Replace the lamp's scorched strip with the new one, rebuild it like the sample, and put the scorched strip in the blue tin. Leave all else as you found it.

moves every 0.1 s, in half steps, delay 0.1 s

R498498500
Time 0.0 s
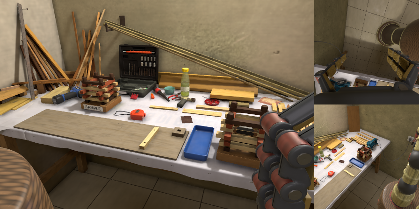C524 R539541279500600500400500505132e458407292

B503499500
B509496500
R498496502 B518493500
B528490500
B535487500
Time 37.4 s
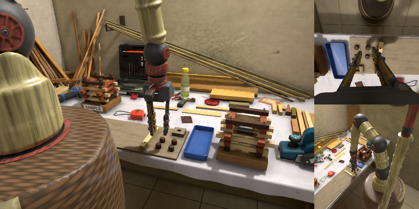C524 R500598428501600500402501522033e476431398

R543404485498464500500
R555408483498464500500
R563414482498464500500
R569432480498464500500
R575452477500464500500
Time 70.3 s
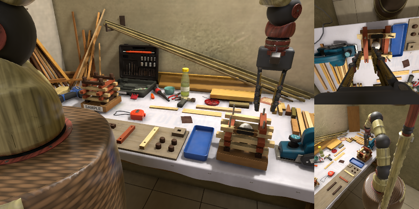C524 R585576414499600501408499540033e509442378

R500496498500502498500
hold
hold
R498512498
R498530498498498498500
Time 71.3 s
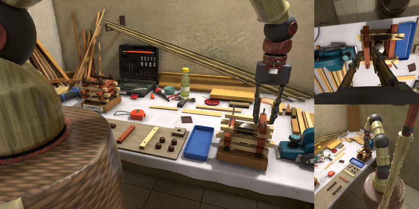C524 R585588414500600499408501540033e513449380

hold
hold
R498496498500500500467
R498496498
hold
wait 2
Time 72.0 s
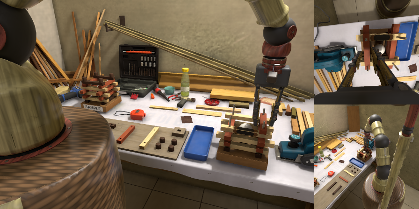C524 R585589414500600499408501540033e513449381

hold
hold
hold
hold
hold
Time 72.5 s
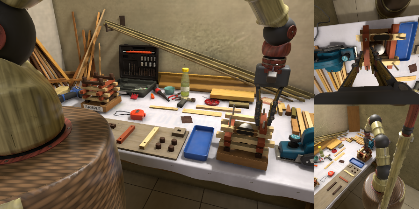C524 R585589414500600499408500540019e513449381

hold
hold
R498488498
R498478498
R498456498
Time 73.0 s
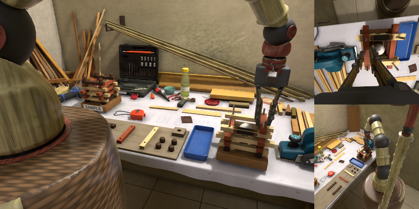C524 R585588414500600499408500540019e513448380

R498438498
R494434498
R484444501
R466466508
R447482515
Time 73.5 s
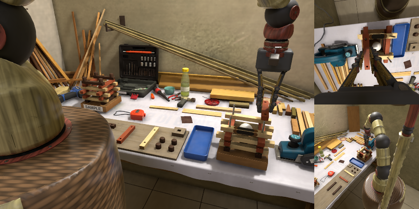C524 R583574415501600500408501540019e507440379

R421494523
R406494528
R394496530502498500500
R392496531502498502500
R392496531
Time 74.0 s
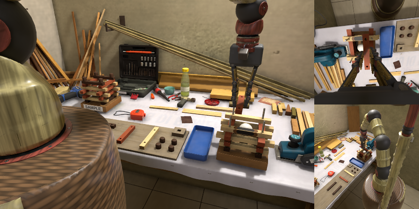C524 R561574422502600500408501539019e493431382

R394496530500498502500
R392498531
R390498533500498502500
R390496533
R390496531502498502500
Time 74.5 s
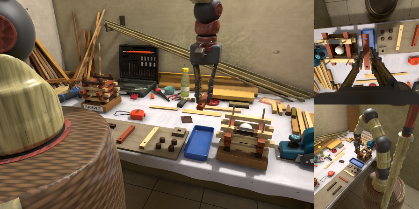C524 R532574431501600499408501538019e478424385

R392496533502498502500
R392496533
R392496533500498502500
R392498533
R392498533
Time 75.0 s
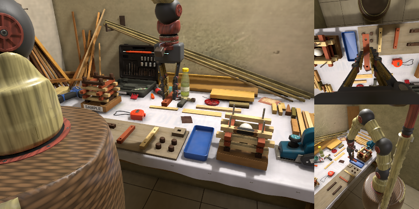C524 R504573440501600500407502536019e464421389

R392502533502498504500
R394516530
R400534530
R406554528
R413566527
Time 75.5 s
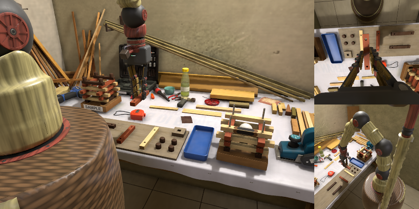C524 R476579449501600500407501536019e453423397

R419576525
R425578525
R435586518
R447588515
R463586510
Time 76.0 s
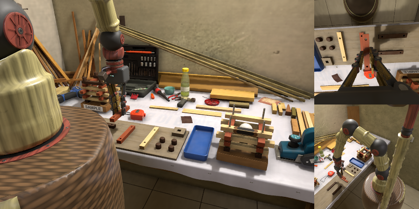C524 R457600455501600500407501536019e446438413

R478576507
R492562502
R500544498
R504526498
R502512498
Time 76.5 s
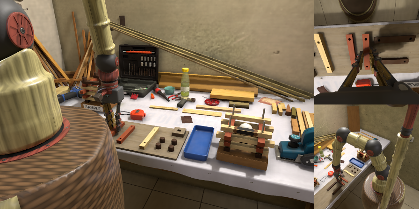C524 R452617457500600500407500536019e446449421

R500504498
hold
hold
R500498498502500500514
hold
hold
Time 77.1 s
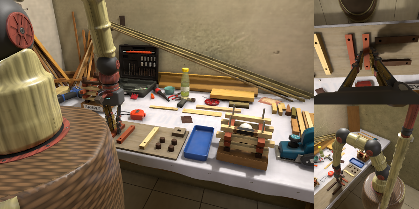C524 R452619457500600500406500535019e446450422

R500496498500500500500
R500486498
R502472498
R506442496502496500500
R512418493500490500500
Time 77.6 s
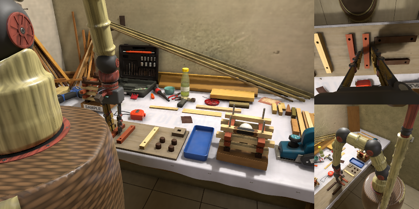C524 R452615457500600500406500535033e446445419

R527402488500482500500
R545402479500474500500
R561406474500470500500
R572414472498470500500
R578420467498472500500
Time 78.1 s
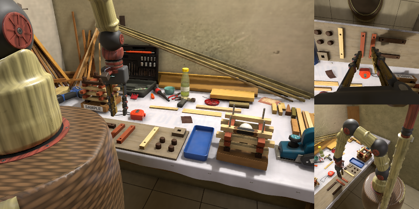C524 R463591452500600501401500515033e450427402

R582424465498472498500
R588434463498470498500
R594448458498468498500
R602468456498466498500
R606484456498466498500
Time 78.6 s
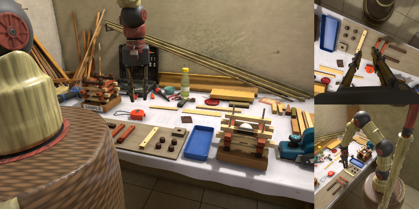C524 R485574443499600501401500487033e458419388

R608496455500464498500
R608498455500464498500
R605498454498464498500
R603496454498464498500
R603498454500464496500
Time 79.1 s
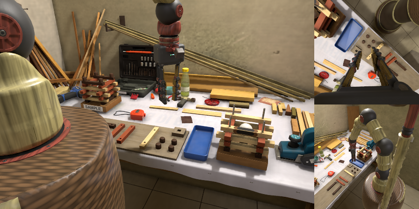C524 R514573431499600501410499456033e472421383

R603498454500464496500
R605498454500464498500
R605498454498464498500
R605498454498464498500
R603498454500464498500
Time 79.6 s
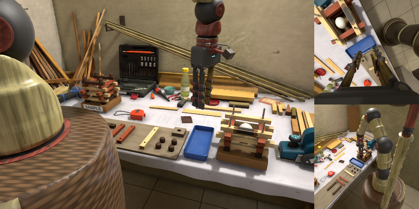C524 R541574420499600501429499429033e486426379

R600498456500464496500
R590498459500466496500
R574502465500470498500
R556506473500474498500
R535508484498482498500
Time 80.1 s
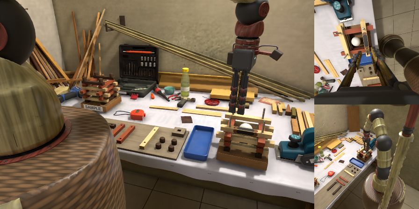C524 R565574410499600501454500411033e498432375

R517504489498490498500
R506500496500496498500
hold
hold
R498496496
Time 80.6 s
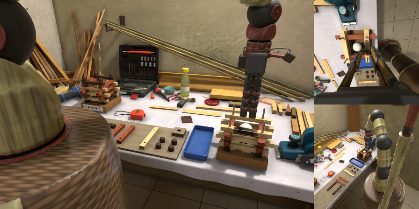C524 R569576408499600500460500408033e500434375

hold
hold
R498512498
R496526498
R496540498
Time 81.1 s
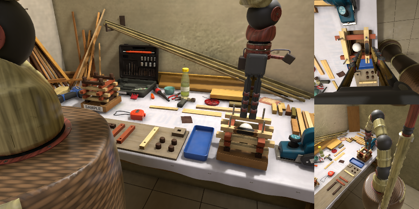C524 R569579408499600500460500408033e501435375

R498542498500500498500
R496546496
R498540498
R498532498
R498522498
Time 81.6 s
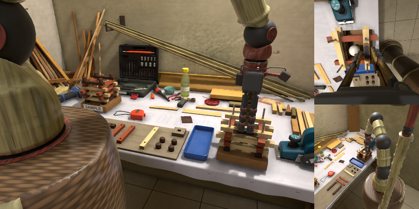C524 R569590408500600500460500408033e506442378

R498512498
hold
R498496498
R496494498500500500467
hold
R498496498
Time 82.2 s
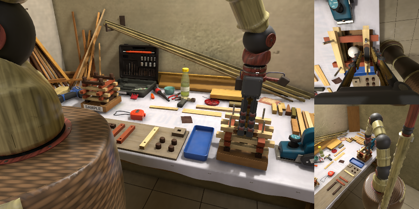C524 R569592408500600500460500408033e506443378

hold
hold
hold
hold
hold
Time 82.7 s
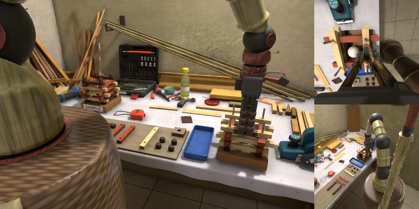C524 R569592408500600500460500408019e506443378

hold
hold
hold
hold
R498486498
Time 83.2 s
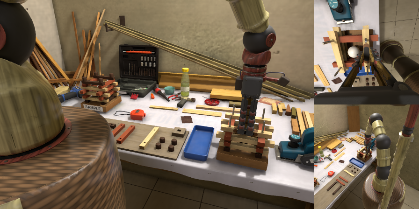C524 R569592408500600500460500408019e506443378

R498472498
R498446498
R498426498
R494420498500504500500
R488432501500510500500
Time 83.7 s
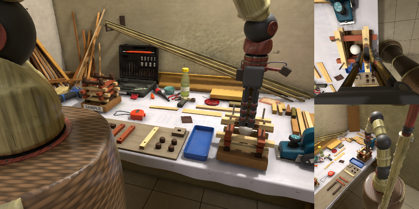C524 R569583408500600500460500408019e502437376

R476458507500522500500
R463480514500532502500
R443494521500536502500
R428496530500536500500
R412496533500536500500
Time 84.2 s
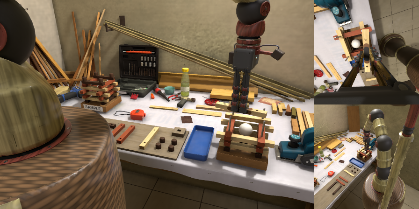C524 R559574412500600500438500421019e492429377

R406496536502536500500
R404496536502538502500
R406496538500538502500
R406498538500538502500
R406498538500538502500
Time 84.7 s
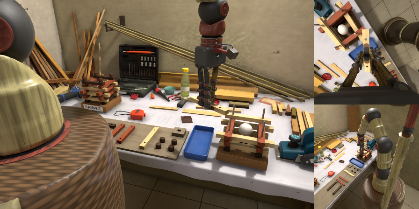C524 R535573423501600499415500447019e479424381

R406496538502536502500
R406496538502536502500
R404498538502538502500
R404504538500538502500
R406520538500536502500
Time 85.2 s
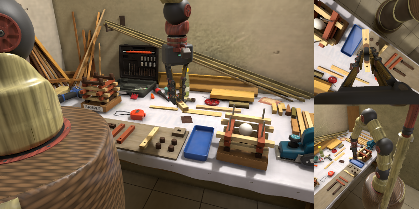C524 R510574433501600500402501479019e467421386

R412538537502534502500
R418556533502534502500
R424570531502532502500
R430578528502530502500
R435582526502530500500
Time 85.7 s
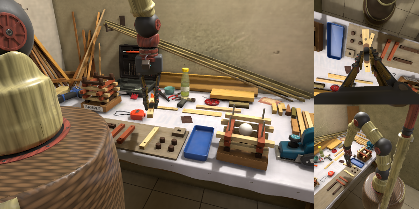C524 R488588443500600499401500510019e462429399

R445584521502530500500
R455588517502528502500
R471582512502522502500
R484572505502514500500
R494554500
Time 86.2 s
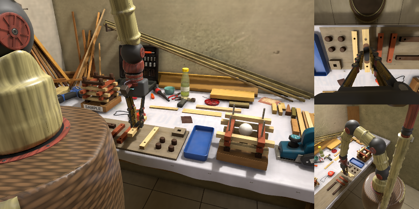C524 R477608448500600499405500532019e461442411

R498540498
R500524498
R500512498
hold
hold
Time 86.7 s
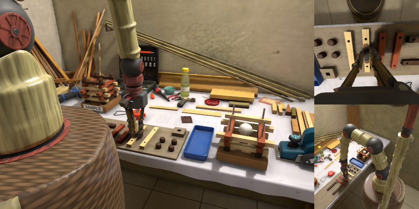C524 R476619448500600500406500535019e463450416

R498500498500500500514
hold
hold
hold
R500498498
hold
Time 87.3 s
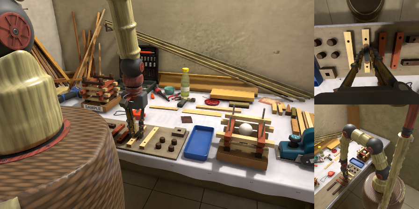C524 R476619448500600500406500535031e463450417

hold
hold
R498492498
R498484498
R500470498
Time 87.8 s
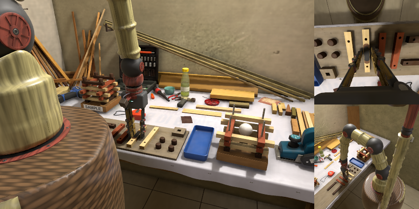C524 R476618448500600499406500535033e462449416

R502454498
R512452497500502500500
R527464490500504500500
R541484487
R551502485500502500500
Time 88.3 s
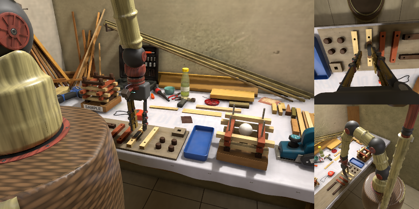C524 R481609447500600500407500536033e464443411

R547508487500502500500
R533506490
R516502493500502498500
R504498496
R498496498
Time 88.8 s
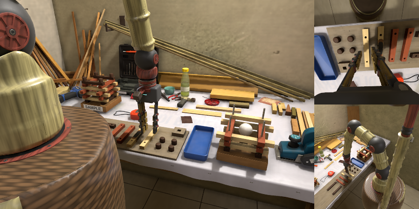C524 R489611445500600500407500538033e469445410

hold
hold
R500514496
R500530496
R500536496500498502500
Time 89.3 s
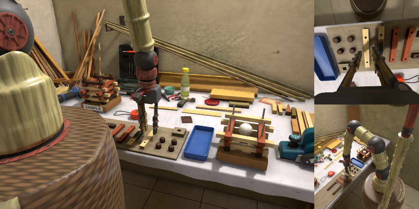C524 R489614444500600500407500538033e470447411

R500528498
R498514498
hold
R498496498
R498496496502500500467
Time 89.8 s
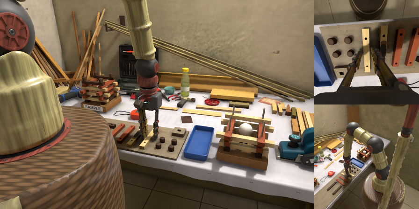C524 R489619444499600500407500537033e472451413

hold
hold
Re503502518
hold
hold
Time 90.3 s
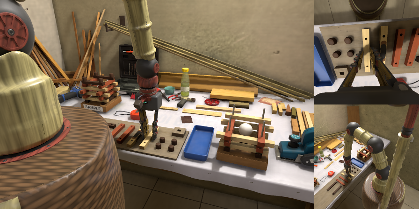C524 R489619444499600501407499537021e472450413

hold
hold
hold
hold
hold
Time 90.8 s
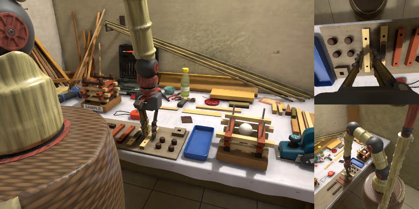C524 R489619444499600501407499537019e472450413

hold
R498490498
R498480498
R500460498
R502444498500496498500
R508434494498484500500
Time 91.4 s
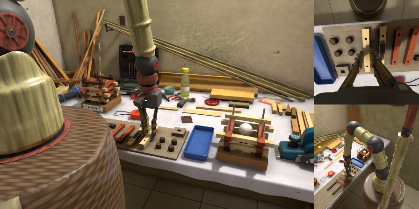C524 R489613445500600501407499537019e470445410

R515432489498474500500
R533430484500466500500
R547430477500464500500
R562430468498462500500
R572430464498462498500
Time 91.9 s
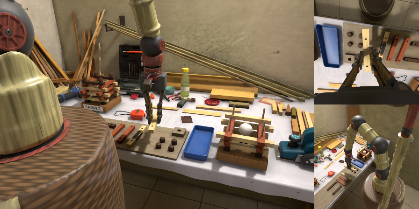C524 R498596440499600501401499510019e471432398

R578430463500464498500
R580432461500464498500
R580434461498462498500
R580440461498462498500
R582454461498462498500
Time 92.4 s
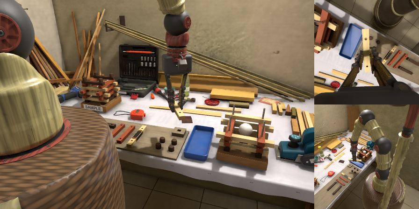C524 R519578431500600501403500476019e476424385

R582472461498462498500
R582486461498462498500
R582494461500462498500
R582496459500462498500
R582498459500462498500
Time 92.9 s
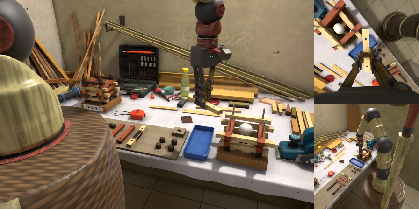C524 R539573422499600501415500447019e484425380

R580498459500462498500
R576498461500462498500
R568498466500462498500
R560500472500464498500
R545508477500466498500
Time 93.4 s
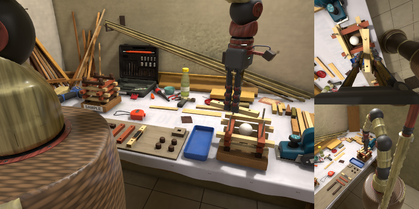C524 R560574412499600501439500420019e495430376

R531512482500470498500
R519508489500480496500
R510502493500488498500
R502498496
hold
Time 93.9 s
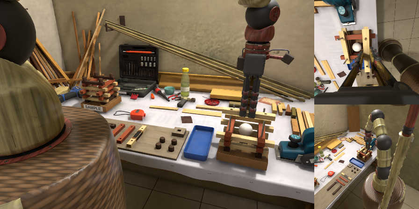C524 R569577408500600500460500409019e500434375

hold
R498500498
R498504498
R498506498
R498506498498500498500
